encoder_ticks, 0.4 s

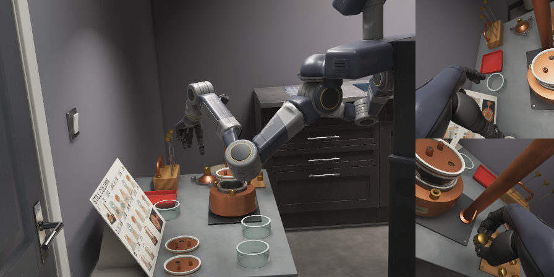R joints 34 55 -81 87 49 -55 8, 545 -39 147, 5 3 -100, 75 66 6, 16, tips 15 32 124, 24 64 125, 6 63 124, -10 43 56, -22 42 51. L joints 68 63 -58 97 63 -84 -1, 513 341 294, 0 0 -100, -97 26 0, 96, tips 15 12 123, 24 -105 125, 6 -106 126, -10 -40 66, -21 -39 59. Torso joints 613. Base. Camera -785 1442 753, 72 -65 -24, -68 -73 -8
2440,2669,1127,3035,2600,1419,2134,16,15,32,124,24,64,125,6,63,124,-10,43,56,-22,42,51,2819,2765,1384,3149,2769,1091,2033,96,15,12,123,24,-105,125,6,-106,126,-10,-40,66,-21,-39,59,613,0,0,2048

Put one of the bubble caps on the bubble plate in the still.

2281,2690,1155,3091,2478,1314,2372,1,16,47,119,23,56,123,6,57,122,-10,43,56,-22,42,51,2819,2764,1384,3149,2768,1092,2032,96,15,12,123,24,-106,124,6,-106,126,-10,-40,65,-21,-39,59,613,0,0,2048
